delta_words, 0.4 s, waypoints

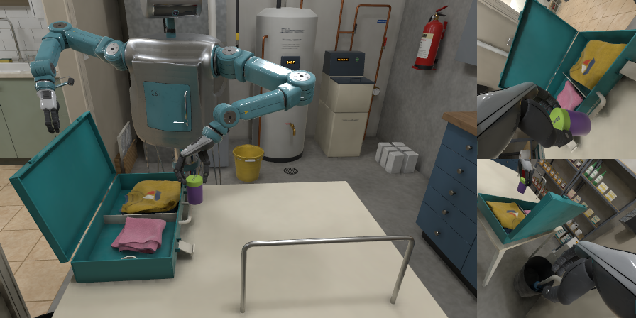R -680 434 1122, 0 100 0, 33 0 -94, 34, tips 15 23 124, 21 71 125, 4 71 126. L -132 498 853, 3 94 -34, 99 0 11, 44, tips 15 -16 125, 21 -75 125, 4 -75 125. Base. Camera 1477, 1 45 89, 100 -1 0

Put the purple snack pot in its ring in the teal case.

R right 0 open 1t500500500i500500500m500500500 L left 97 up 1 near 120 ccw 9 close 15t501480497i499512498m500507498 B500500500
